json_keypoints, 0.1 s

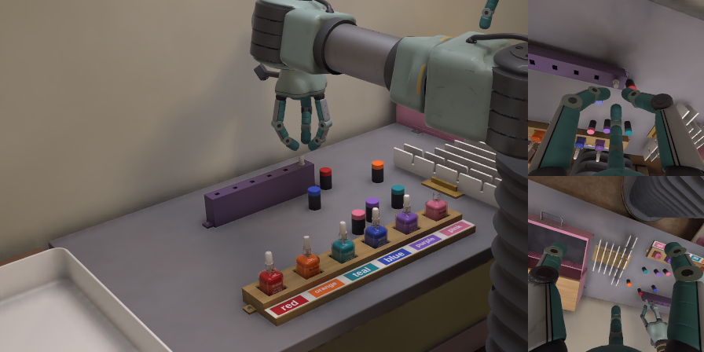R 434 -131 299, 0 0 -100, 0 100 0, 142, tips 0 -82 147, 71 41 147, -71 41 147. L 639 190 102, -1 0 -100, 83 -56 -1, 20, tips 0 18 147, 16 -9 146, -16 -9 146. Base. Camera -531 749 616, 85 -34 -41, -40 -91 -6
{"right": {"points": [434.0, -130.7, 419.4, 433.4, -211.6, 299.3, 433.9, -49.5, 299.5], "thumb": [0.0, -81.8, 146.7], "index": [70.7, 40.8, 146.7], "middle": [-70.7, 40.8, 146.7]}, "left": {"points": [640.0, 190.3, 221.7, 655.3, 178.5, 101.6, 621.9, 201.0, 101.9], "thumb": [0.0, 18.1, 146.8], "index": [16.0, -9.0, 146.4], "middle": [-15.6, -8.8, 146.4]}, "base": [0.0, 0.0, 0.000]}

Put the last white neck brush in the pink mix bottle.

{"right": {"points": [433.6, -130.6, 419.5, 433.1, -211.5, 299.5, 433.6, -49.4, 299.6]}, "left": {"points": [648.5, 192.2, 216.3, 664.7, 180.7, 96.2, 631.5, 203.1, 96.3], "thumb": [0.0, 17.7, 146.9], "index": [15.6, -9.5, 146.7], "middle": [-15.5, -8.6, 146.5]}}
